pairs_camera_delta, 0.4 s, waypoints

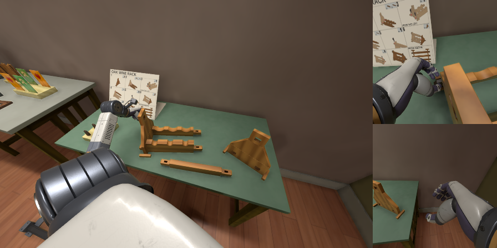R 554 199 301, -31 20 93, 62 -70 36, 53, tips 15 12 124, 21 80 126, 4 81 125, -13 81 122, -27 83 109. L -259 -18 778, 43 67 61, 7 64 -76, 20, tips 15 -30 124, 23 -64 125, 6 -64 125, -10 -40 65, -22 -40 57. Base. Head 40 44. Camera 1421, 0 -72 -69

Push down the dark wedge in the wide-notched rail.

R: position x=+0 y=+0 z=+0 grip=+1 thumb thumb_x=+0 thumb_y=+0 thumb_z=+0 index index_x=+0 index_y=+0 index_z=+0 middle middle_x=+0 middle_y=+0 middle_z=+0 ring ring_x=+0 ring_y=+0 ring_z=+0 little little_x=+0 little_y=-1 little_z=+0 | L: position x=+1 y=-3 z=-4 rotation rx=-2.9 ry=-7.7 rz=+4.9 grip=-12 thumb thumb_x=+0 thumb_y=-7 thumb_z=+0 index index_x=+0 index_y=+7 index_z=+0 middle middle_x=+0 middle_y=+6 middle_z=+0 ring ring_x=+0 ring_y=+0 ring_z=+1 little little_x=+1 little_y=+0 little_z=+2 | base forward=+0 left=+0 turn_left=+0.0
